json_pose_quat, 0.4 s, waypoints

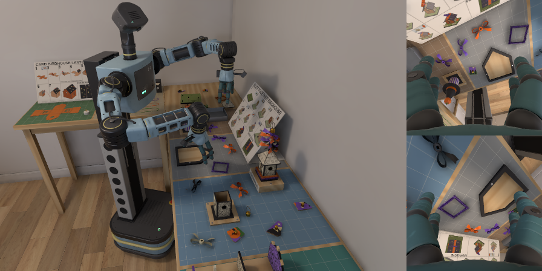R 449 -234 989, -12 26 -96, -86 46 24, 112, tips 19 -66 131, 19 66 131, -19 66 131, -19 -66 131. L 520 38 1141, 0 0 -100, 0 -100 0, 112, tips 19 66 131, 19 -66 131, -19 -66 131, -19 66 131. Base. Camera 724 -1136 1636, -23 82 -52, 97 26 -1
{"right": {"position": [0.449, -0.234, 0.989], "rotation": [0.012, -0.498, 0.854, 0.146], "gripper": 0.112, "thumb": [0.019, -0.066, 0.131], "index": [0.019, 0.066, 0.131], "middle": [-0.019, 0.066, 0.131], "ring": [-0.019, -0.066, 0.131]}, "left": {"position": [0.520, 0.038, 1.141], "rotation": [0.001, -1.000, 0.000, 0.001], "gripper": 0.112, "thumb": [0.019, 0.066, 0.131], "index": [0.019, -0.066, 0.131], "middle": [-0.019, -0.066, 0.131], "ring": [-0.019, 0.066, 0.131]}, "base": [0.000, 0.000, 0.000]}

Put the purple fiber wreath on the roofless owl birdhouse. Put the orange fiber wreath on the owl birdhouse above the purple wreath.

{"right": {"position": [0.493, -0.189, 0.993], "rotation": [-0.003, -0.669, 0.743, 0.001]}, "left": {"position": [0.519, 0.038, 1.141]}}
